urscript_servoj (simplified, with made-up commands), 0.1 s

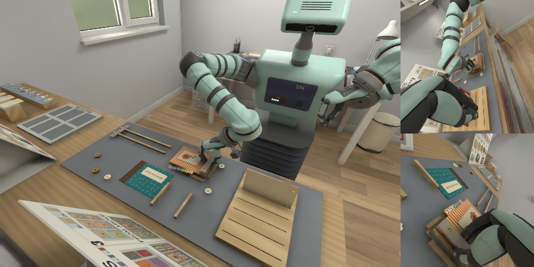R joints 114 46 -100 98 -139 130 -68, 530 -168 870, 2 -2 -100, 7 -100 2, 17, tips 13 25 104, 18 54 105, 4 54 105. L joints -4 134 47 127 148 -50 12, 384 127 1053, 0 0 -100, -54 84 0, 0, tips 12 -34 104, 18 -42 105, 4 -41 105. Torso joints 151. Base. Camera 979 37 1345, -72 -38 -58, -48 88 2
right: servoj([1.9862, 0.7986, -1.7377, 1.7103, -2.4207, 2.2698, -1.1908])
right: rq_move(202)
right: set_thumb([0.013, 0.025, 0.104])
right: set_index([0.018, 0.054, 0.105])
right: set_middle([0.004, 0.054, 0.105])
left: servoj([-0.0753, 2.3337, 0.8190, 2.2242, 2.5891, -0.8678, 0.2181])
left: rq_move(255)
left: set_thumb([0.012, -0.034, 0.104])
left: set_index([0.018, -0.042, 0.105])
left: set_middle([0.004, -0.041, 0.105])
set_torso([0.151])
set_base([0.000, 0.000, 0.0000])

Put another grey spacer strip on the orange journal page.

right: servoj([1.9788, 0.7947, -1.7377, 1.7092, -2.4228, 2.2658, -1.1839])
right: rq_move(250)
right: set_thumb([0.013, 0.029, 0.103])
right: set_index([0.018, 0.051, 0.104])
right: set_middle([0.004, 0.051, 0.104])
left: set_thumb([0.013, -0.038, 0.103])
left: set_index([0.018, -0.039, 0.104])
left: set_middle([0.004, -0.040, 0.104])
set_base([0.000, 0.000, -0.0003])
